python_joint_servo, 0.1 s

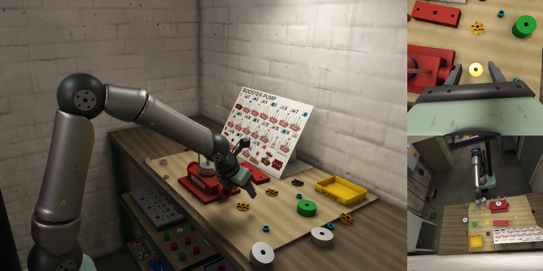R joints -14 12 -19 114 34 24 -44, 591 6 77, 56 13 -82, 23 -97 0, 62. Torso joints 322. Base. Camera 27 -688 597, 48 80 -35, 85 -52 -1
arm.servo_j([-0.237, 0.205, -0.326, 1.990, 0.587, 0.427, -0.766])
arm.gripper.move(0.062)
torso.move(0.322)
base.move(0.000, 0.000, 0.000)

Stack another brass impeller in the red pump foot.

arm.servo_j([-0.226, 0.214, -0.315, 1.997, 0.606, 0.413, -0.785])
